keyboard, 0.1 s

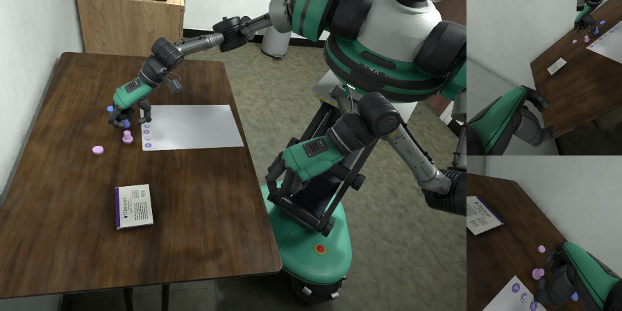R -182 595 686, 1 100 1, -88 1 -47, 18, tips 17 24 106, 17 70 108, 7 43 74, -10 40 66, -21 39 59. L 193 487 439, 0 100 0, 97 -1 23, 38, tips 15 -20 124, 24 -73 125, 6 -73 125, -10 -40 66, -21 -39 60. Camera 655, 11 69 72, 99 -16 0

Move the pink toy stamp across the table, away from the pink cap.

R> a6 f11 w2 x1
